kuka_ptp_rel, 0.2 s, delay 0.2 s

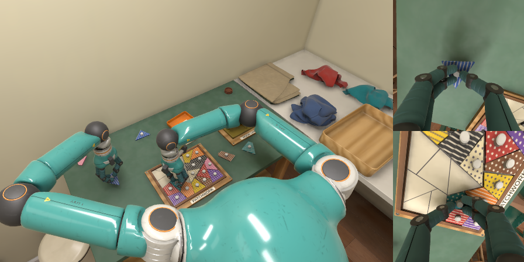R joints 117 14 -77 88 -89 89 58, 376 143 37, -4 -4 -100, -76 -65 6, 12, tips 0 -15 145, 12 14 146, -12 14 147. L joints 106 95 -85 111 -83 79 -18, 460 372 57, -3 4 -100, 54 -84 -5, 3, tips 0 10 144, 12 -10 146, -12 -10 146. Torso joints 375. Base. Camera -152 219 882, 65 -20 -73, -30 -95 -1

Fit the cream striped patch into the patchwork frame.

R: PTP_REL {A1 0.03, A2 3.79, A3 0.48, A4 -2.57, A5 0.10, A6 1.26, A7 -20.81}
R: GRIP(15.1)
L: PTP_REL {A1 1.15, A2 -4.05, A3 1.76, A4 4.46, A5 -0.33, A6 1.45, A7 7.89}
L: GRIP(0.0)
